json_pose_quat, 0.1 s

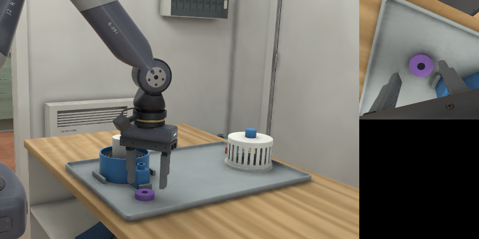R 410 -91 46, -1 0 -100, -62 78 1, 62. Base. Camera -19 -859 369, 54 82 -21, 84 -54 4
{"arm": {"position": [0.410, -0.091, 0.046], "rotation": [0.002, 0.328, -0.945, -0.003], "gripper": 0.062}, "base": [0.000, 0.000, 0.000]}

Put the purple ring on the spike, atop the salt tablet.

{"arm": {"position": [0.409, -0.090, 0.042]}}
